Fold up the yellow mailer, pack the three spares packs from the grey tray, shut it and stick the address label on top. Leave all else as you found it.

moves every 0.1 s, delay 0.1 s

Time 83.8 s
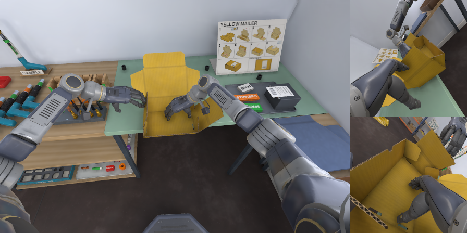C552 R508660372497599511401498488092t515492624i519599625m504598625r488599622l472599605e570602306 L457634366521593530403524491092t515508623i520404627m504398625r487392621l472394601e395598280

L483495491493496500500m500493499
L461492482485493501500i501491497e483485487
L452498475482487499500i501494498m500497499e480489477
L453509473483482497500e482499468
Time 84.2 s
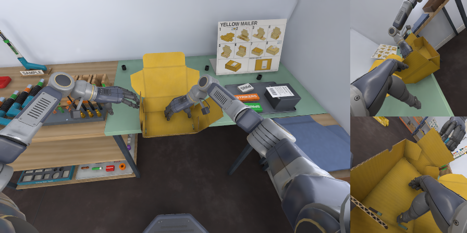C552 R508660372497599511401498488092t515492624i519599625m504598625r488599622l472599605e570602306 L446632360519596519405522480096t515513623i521395624m504391625r487392621l472394601e392595277

L457521477489483497500i500499500e488508465
L463526483495488499500m500501500
L479518491498494500500m500502501
L494507497
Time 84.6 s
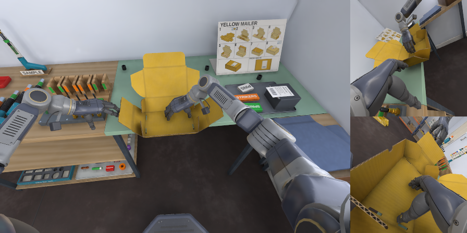C552 R508660372497599511401498488092t515492624i519599625m504598625r488599622l472599605e570602307 L428641351519598510413522456096t515513623i521393624m504391624r487392621l472394601e387598263

Lm500501500
L501500501
L499497501t500504498i500496498m500497498r500496498l500497498
L492486499t500511494i500488492m500489493r500490493l500491493
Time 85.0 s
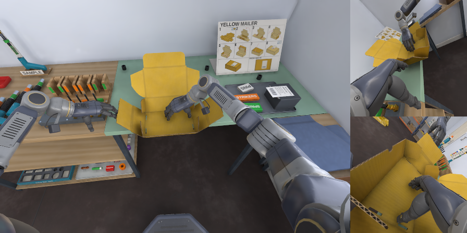C552 R508660372497599511401498488092t515492624i519599625m504598625r488599622l472599605e570602307 L427641351519598509413521456096t515513623i521393624m504392625r487392621l472394601e387599262

L488474498500498501500t502518490i500478486m500483488r500481486l498483484
L498466505499491502500t501519486i500481486m500481486
L512463514497485503500t498511490e491477505
L524466518496480503500t499504495m500494495r500494495l500497497e491472510
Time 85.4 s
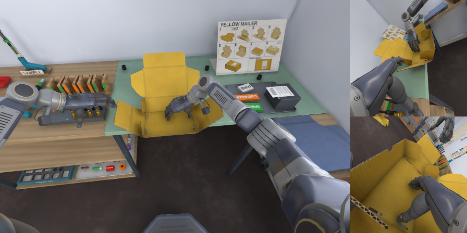C552 R508660372497599511401498488092t515492624i519599625m504598625r488599622l472599605e570602307 L425629352516598510417519448096t516533610i521372610m504373611r487373608l470378587e384594261

L530473519496476504500t499502497l500499499
L533484516496473503500r500498498l500498498
L535494512495471502500
L536501509494470502500e507489524
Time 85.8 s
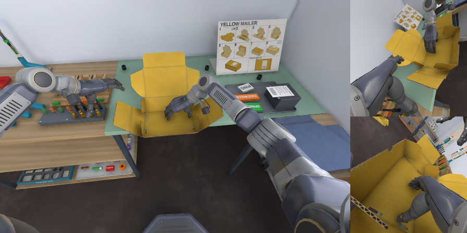C552 R508660372497599511401498488092t515492624i519599625m504598625r488599622l472599605e570602307 L438620359507599508441511420096t515536606i521370607m504370608r487369604l469375584e381582267

L536504508495469501500e517510530
L537505509495468501500e524511538
L537506510495467502500
L535509511495470502500
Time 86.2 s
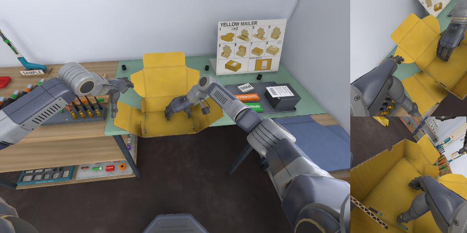C552 R508660372497599511401498488092t515492624i519599625m504598625r488599622l472599605e570602307 L453621362503600501483502401096t515536606i521370607m504370608r487369604l469375583e388581280

L532515511496476502500
L527525510498485501500
L521534510499493500500e523511516
L513535508
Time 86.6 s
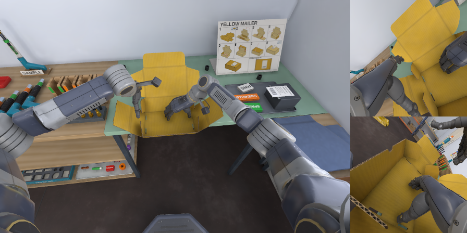C552 R507660372497599511401498488092t515492624i519599625m504598625r488599622l472599605e570602306 L466630366501600497514497401096t515536606i521370607m504370608r487369604l469375583e402583296

L506531506
L502520503
L500508501
hold
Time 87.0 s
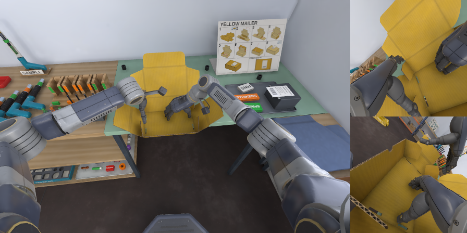C552 R508660372497599511401498488092t515492624i519599625m504598625r488599622l472599605e570602306 L469641368501600497514496401096t515536606i521370607m504370608r487369604l469375583e407588298

hold
hold
L501505501498500500500
L501510500496500500500
L502509495496500499500
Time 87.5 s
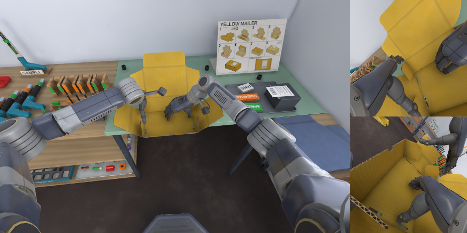C552 R508660372497599511401498488092t515492624i519599625m504598625r488599622l472599605e570602306 L468642368501600496514496401096t515536606i521370607m504370608r487369604l469375583e407588298

L502505489
L502503486e495500496
L502503485m500503502
L503504485499501500500m500504503
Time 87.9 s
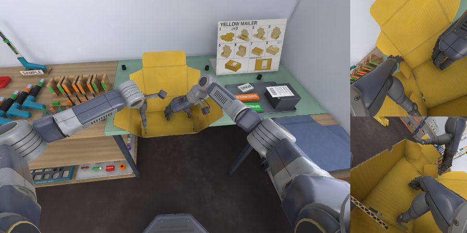C552 R508660372497599511401498488092t515492624i519599625m504598625r488599622l472599605e570602306 L469644365502600493514493401096t515536606i521370607m504367606r487369604l469375583e406589297

L503505486499502500500m500505503
L502507486500502501500m501505504
L503510487503501501500m501506504
L502514491507501501500
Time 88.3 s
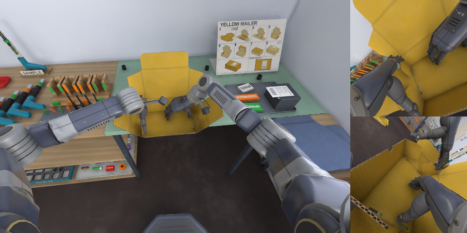C552 R508660372497599511401498488092t515492624i519599625m504598625r488599622l472599605e570602307 L470644359501600496512495401096t515536606i521370607m503367606r487369604l469375583e404591294

L502515495509500502500m501506504
L506512499506493502500m501506504
L510509503501487501500m501506504e520507512
L512507506499484500500t503499501m501505504e524505516
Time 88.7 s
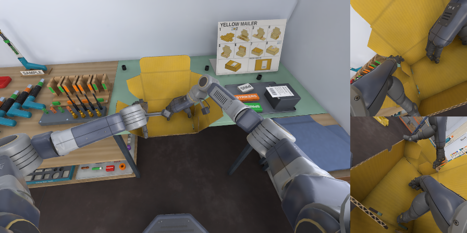C551 R508660373497599511401498488092t514492624i519599625m504598625r488599622l472599605e570602307 L471648357498600509516509402096t513537605i521370607m504369608r487369604l469375583e405596292

L512507507499483500500t505499502e527507515
L511508508499483500500t506499502m500504503e528507514
L511509509500483500500t508499503e528506513
L510509509501483500500t510499503e527505512
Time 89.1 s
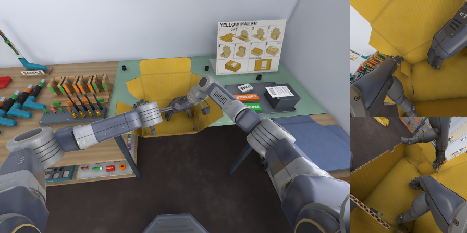C551 R508661373497599512401498488092t514492624i519599625m504598625r488599622l472599605e570602307 L475648359496600507538508408096t509537605i521370607m504370609r487369604l469375583e415598299

L509510509501485500500t513498503
L506510507502490501500m500503502
Lm501502502
L501507501t498500500
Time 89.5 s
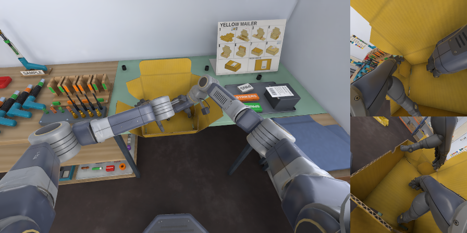C551 R507660373497599511401498488092t514492624i519599625m504598625r488599622l472599605e570602307 L478648361495600507555508417096t518536607i521370607m503369608r487369604l469375583e424598303

Lt495501499
Lm502505503
hold
L501503501496500498500m502506503
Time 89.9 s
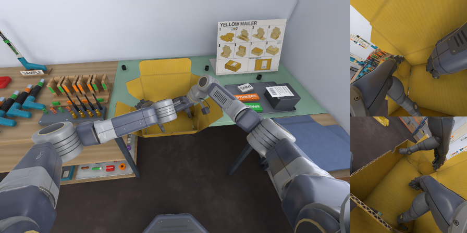C552 R507660372497599511401498488092t514492624i519599625m504598625r488599622l472599605e570602307 L479649361494599509556511418096t516536607i521370607m503368608r487369604l469375583e425599303

L501497503490497493500
L501492504485496488500
L497494498488507490500
L490500492493519495500m501505504
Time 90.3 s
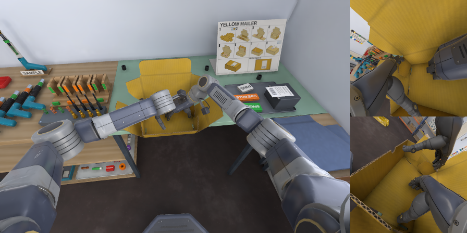C552 R507660373497599511401498488092t514492624i519599625m504598625r488599622l472599605e570602307 L479646362501600498559498419096t515536606i521370607m504370607r487369604l469375583e425597304

L486503489497525498500e465501481
L485505490499526499500e465499479
L485506492500524500500m501503503e468500478
L487508494502520500500e474502479
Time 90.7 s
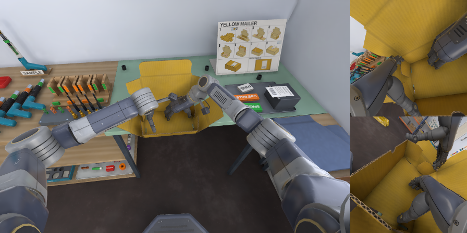C552 R508660373497599511401498488092t514492624i519599625m504598625r488599622l472599605e570602307 L474645358502600495530494405096t515536606i521370607m504372609r487369604l469375583e412597297

L493512497506512501500m501502502
L499514499509503502500
L505512500507494501500m500502502
L509508503502487500500m500502502
